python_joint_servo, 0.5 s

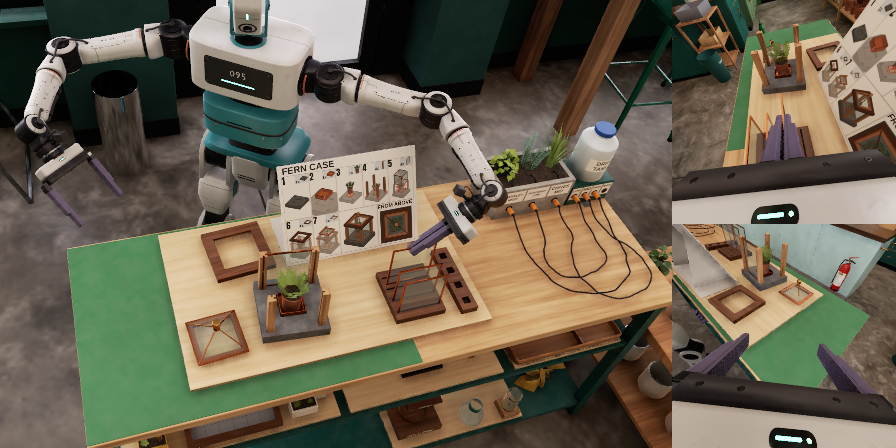R joints 80 59 -83 79 -47 62 -69, 564 -223 201, 20 76 -62, 97 -26 0, 128. L joints 73 95 -87 54 -30 86 -104, 374 606 193, 48 -61 -63, -81 -58 -5, 2. Torso joints 403. Base. Camera 1596 608 1600, -65 -12 -75, -30 95 11
right.servo_j([1.400, 1.037, -1.456, 1.373, -0.821, 1.084, -1.213])
right.gripper.move(0.128)
left.servo_j([1.271, 1.655, -1.519, 0.939, -0.518, 1.508, -1.820])
left.gripper.move(0.002)
torso.move(0.403)
base.move(0.000, 0.000, 0.000)

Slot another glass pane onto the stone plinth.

left.servo_j([1.336, 1.606, -1.334, 1.198, -0.681, 1.400, -1.475])
left.gripper.move(0.000)
